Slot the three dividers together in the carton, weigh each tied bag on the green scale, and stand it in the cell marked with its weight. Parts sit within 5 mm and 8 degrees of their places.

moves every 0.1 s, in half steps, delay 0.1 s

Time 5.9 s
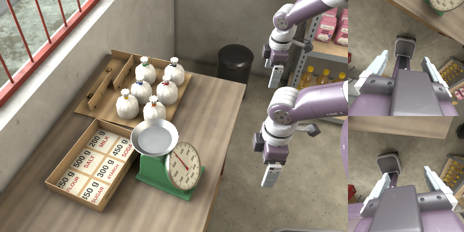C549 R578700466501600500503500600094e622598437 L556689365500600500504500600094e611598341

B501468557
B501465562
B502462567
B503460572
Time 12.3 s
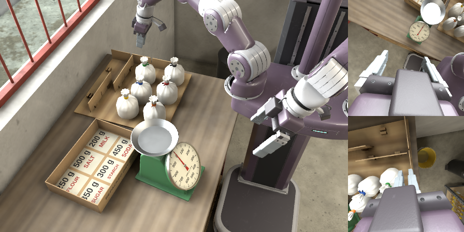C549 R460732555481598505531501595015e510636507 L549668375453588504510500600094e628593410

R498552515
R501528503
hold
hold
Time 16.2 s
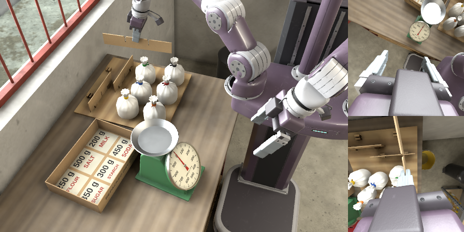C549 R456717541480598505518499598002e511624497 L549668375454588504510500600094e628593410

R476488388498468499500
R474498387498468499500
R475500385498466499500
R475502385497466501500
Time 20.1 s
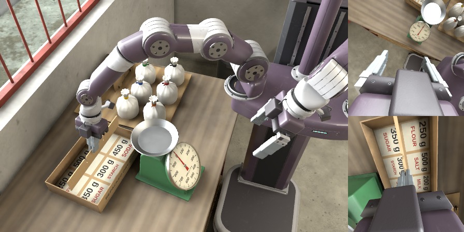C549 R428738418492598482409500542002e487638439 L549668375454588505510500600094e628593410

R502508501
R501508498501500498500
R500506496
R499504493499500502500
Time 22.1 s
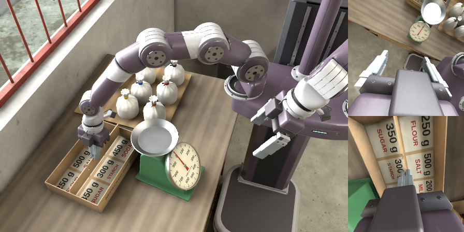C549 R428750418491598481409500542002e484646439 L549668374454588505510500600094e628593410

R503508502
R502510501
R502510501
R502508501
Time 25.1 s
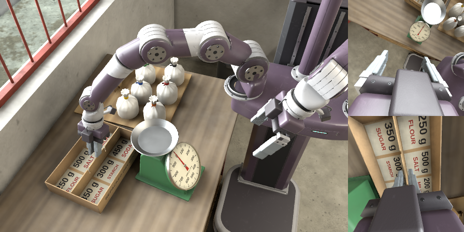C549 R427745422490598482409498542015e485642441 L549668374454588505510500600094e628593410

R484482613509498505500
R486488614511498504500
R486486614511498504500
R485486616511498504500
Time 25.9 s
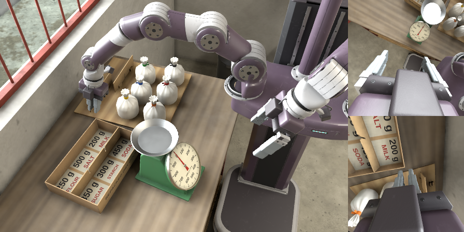C549 R421738468485599495408488538015e485640463 L549668375454588505510500600094e628593410

R486488614513496501500
R487492612512494500500
R490504600512496500500
R493524565
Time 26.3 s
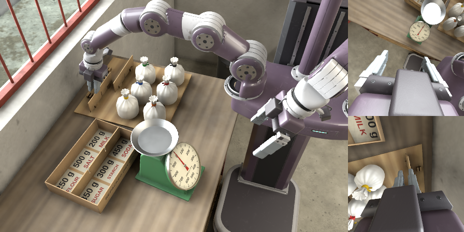C549 R418736492485599502407485534015e485645474 L549668375453588505510500600094e628593410

R498536529504500500500
R501524507
R502506501
hold
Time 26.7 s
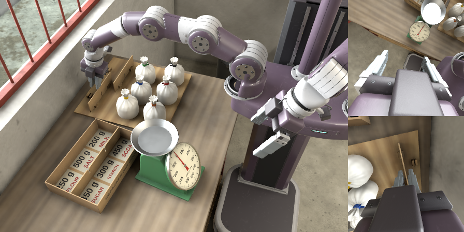C549 R417742500485599505407484533015e484652478 L548668375454588504510500600094e628593410

hold
R501514498
R498530499
R498538499
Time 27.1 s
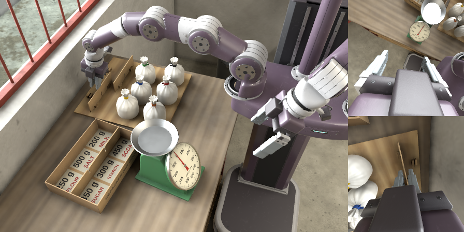C549 R417743500485599505407484533015e483653478 L549668375454588504510500600094e628593410

R501532498
R501528498
R503522499
R503510499
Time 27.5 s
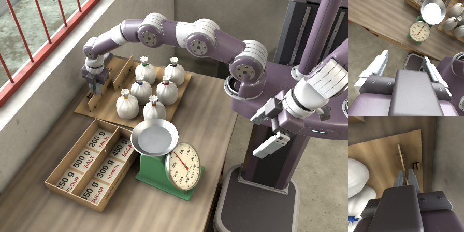C549 R416750500485599505407484533015e482659478 L549668375454588504510500600094e628593410

R503502499500498500485
R508498498
R512500495
R504500500501500503500
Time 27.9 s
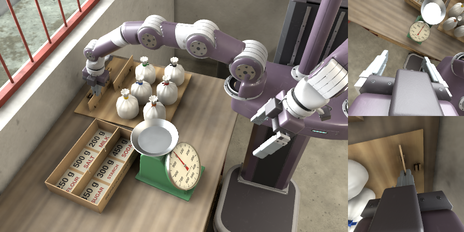C549 R417752500486599505406485532002e482660478 L549668375454588504510500600094e628593410

hold
hold
hold
hold
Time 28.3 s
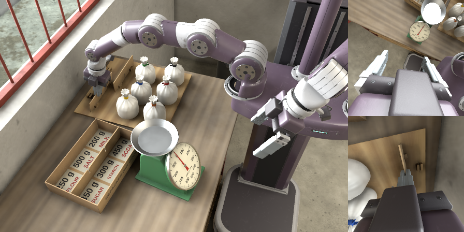C549 R418752500486599505407485532002e482659478 L549668375454588504510500600094e628593410

hold
R503484499
R505466498
R507442495502498501500
R509426489503494502500
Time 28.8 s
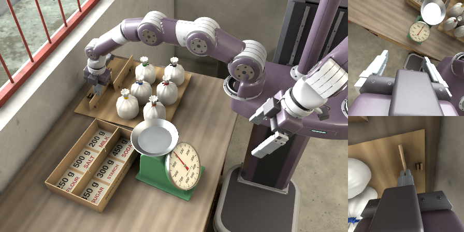C549 R418749500486599504407485533002e483657478 L548668375454589504510500600094e628593410

R514436467503482499500
R518448448501472494500
R519466437502468492500
R520480436501466494500
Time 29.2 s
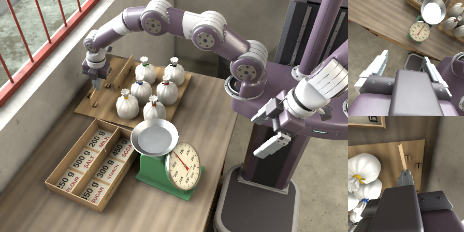C549 R421736490486599504402486515002e486642472 L549668375454588504510500600094e628593410

R521490434501464494500
R523492435501464494500
R523492435502464497500
R522492437502464497500e501476470 Le500500500
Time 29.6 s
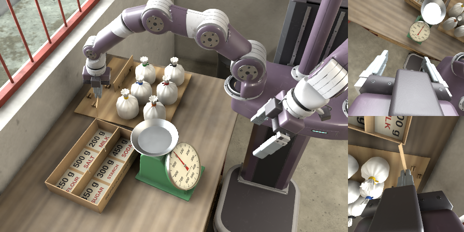C549 R425735478489599503401489492002e487638467 L549668375454588504510500600094e628593410

R521492438501464494500
R518494439501464494500
R518492439500464496500
R521492438500464496500
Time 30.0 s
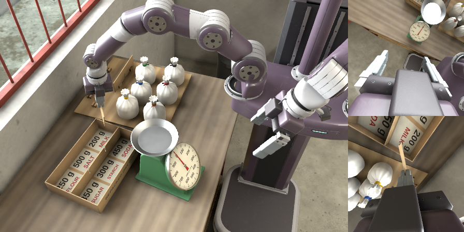C549 R429733463492600501407493463002e488632458 L548668375454588504510500600094e628593410

R523492439500464496500
R520492440500464496500
R519494442500464496500
R519492442500464496500
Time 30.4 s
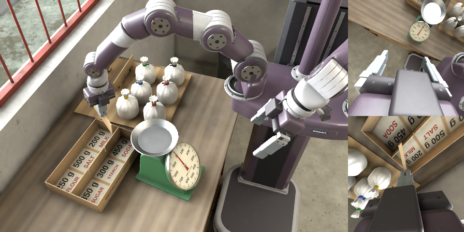C549 R433732450495600500420496440002e489630451 L549668375454588504510500600094e628593410

R519492442499464497500
R522492441501464498500
R521492443502464497500
R519494442500466496500
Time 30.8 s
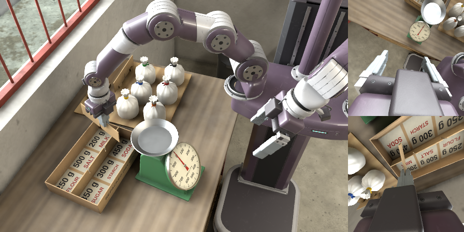C549 R436731438497600501439499421002e491628444 L549668375454588504510500600094e628593410

R518504444500466496500
R517514450499468497500
R512530467499478497500
R505538487
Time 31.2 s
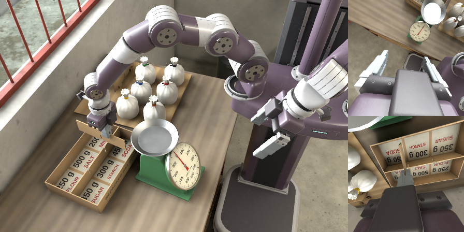C549 R439734428500600501458500409002e491630439 L549668374454588505510500600094e628593410

R504526498
R503508502499500502500
hold
hold
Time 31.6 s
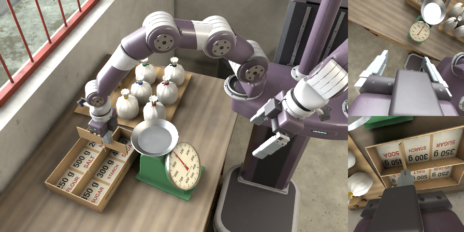C549 R439738427500600500459500409002e490633438 L548668375454588505510500600094e628593410

hold
R503500499502500504500
R503502499505500507500
R504504500503500506500
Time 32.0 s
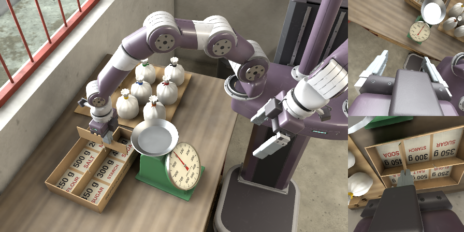C549 R440738427498600501459500409002e490632438 L548668375454588504510500600094e628593410

R504506500
R504510500
R504508500
R508504498
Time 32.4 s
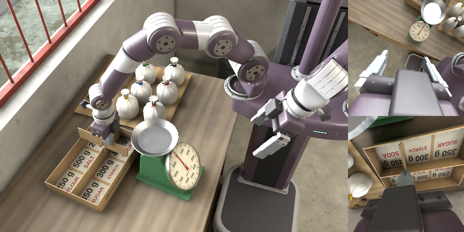C549 R440740427496600502458500409002e490633437 L549668375454588505510500600094e628593410

R508504498
R504504500498500496500
R501506503497500494500
R498508503497500494500
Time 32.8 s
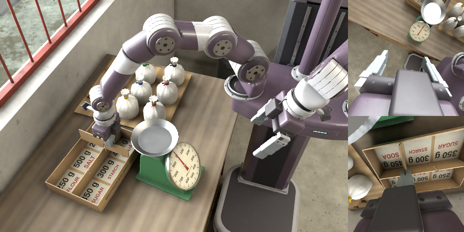C549 R441742427498600501458500409002e490634437 L549668374454588505510500600094e628593410

R498508503498500496500
R501508503
R502508501
R504510500
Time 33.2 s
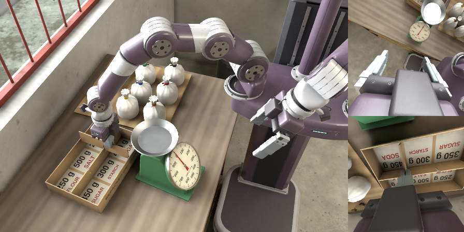C549 R440744427500600500459500409002e488637438 L549668375454588505510500600094e628593410

R503510502
R502510501
R502510501
R502508501
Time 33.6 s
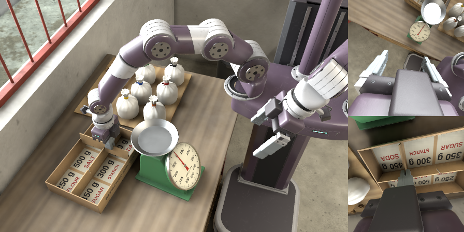C549 R440747427500600500459500409002e487639437 L549668375454588505510500600094e628593410

R502508501
R502508501
R502510501
R502510501
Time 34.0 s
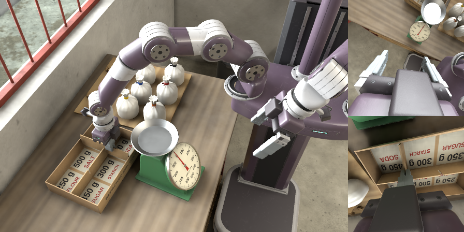C549 R440749427500600500459500409002e486640437 L549668375454588505510500600094e628593410

R503510502
R503508502
R502508501
R502508501
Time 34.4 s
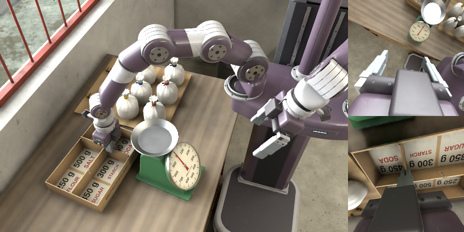C549 R440752427500600500459500409002e486642437 L549668375454588505510500600094e628593410

R502510501
R502510501
R502506501
R502498501
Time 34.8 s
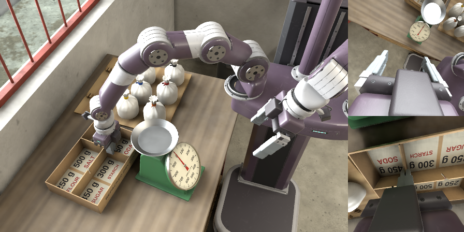C549 R440754427500600500459500409002e485644437 L549668375454588504510500600094e628593410

hold
hold
hold
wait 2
R502498501500500500514
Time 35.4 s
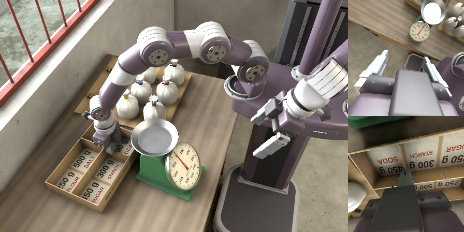C549 R440754427500600500458500409002e485644437 L549668375454588505510500600094e628593410

hold
hold
R503496499
R503492499
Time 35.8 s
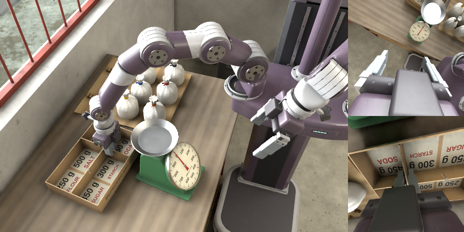C549 R440754427501600500459500409016e485644437 L548668374454588505510500600094e628593410

R502470501
R502442504
R504416514500504500500
R503404527502510501500
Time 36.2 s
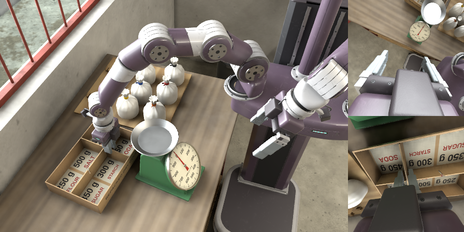C549 R440748427500600500459500409016e487639437 L548668374454588505510500600094e628593410

R502410549502520501500
R502424570503530502500
R501448583503536502500
R499468587505538503500
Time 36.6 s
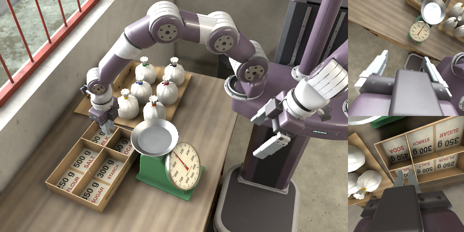C549 R440729438498600502444500417016e494625446 L549668375454588505510500600094e628593410

R499484587505538503500
R501492588505536503500
R501496588505536503500
R501496588505538503500
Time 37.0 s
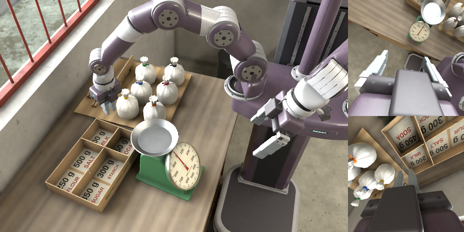C549 R439726456497600505424501435016e494623454 L549668375454588505510500600094e628593410

R501496588505538503500
R501496588505538503500
R500496590505538503500
R500496590507536504500
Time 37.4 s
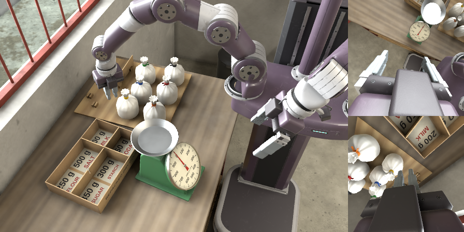C549 R439726472497600508410501456016e494624461 L549668375454588505510500600094e628593410

R502496591507536504500
R502496591507538504500
R501496592505538503500
R501496592505536503500
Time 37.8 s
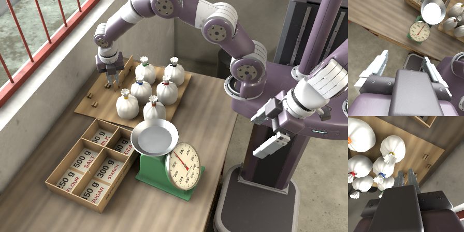C549 R439725491497599513402500482016e494626469 L549668375454588505510500600094e628593410

R501494595507536504500
R501496595507538504500
R501506595507538504500
R501518595508536502500
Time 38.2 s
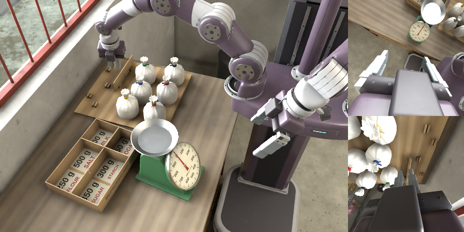C549 R439724511499599516400498509016e494630479 L549668375453588505510500600094e628593410

R500548581508530502500
R500572562505522503500
R501574535503512502500
R501556514503504502500
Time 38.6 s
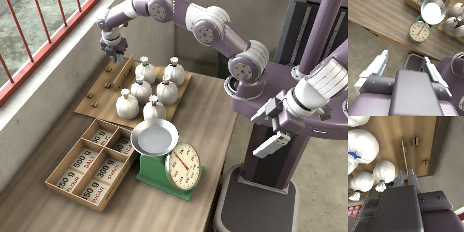C549 R439736529502598520405496532016e490646489 L549668375453588504510500600094e628593410

R502530501
hold
R501498498
hold
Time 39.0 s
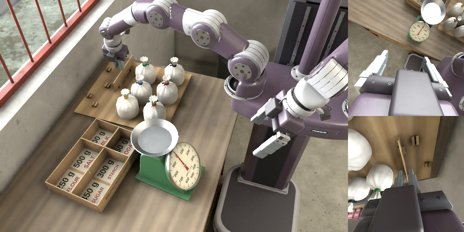C549 R439742530502598521406495532016e490649489 L549668375454588504510500600094e628593410

hold
hold
hold
R502498497
hold
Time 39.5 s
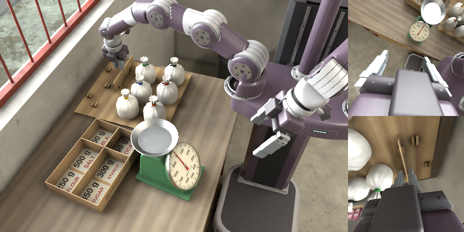C549 R438742530502598521405495532016e490649489 L549668375454588504510500600094e628593410

hold
hold
R503516499500502500500
R503530499
R500536500
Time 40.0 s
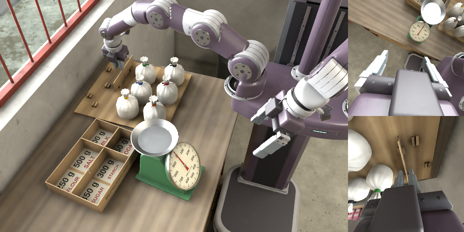C549 R439743530502598521406495533016e489650489 L549668375454588504510500600094e628593410

R500532500
R501528498
R503522499
hold
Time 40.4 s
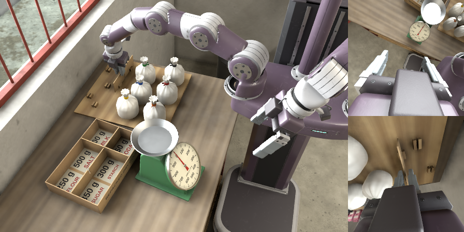C549 R438750530502598521406495533016e488656490 L549668375454588504510500600094e628593410

R503502499499500502484
hold
R504498498
R500500500502500501500
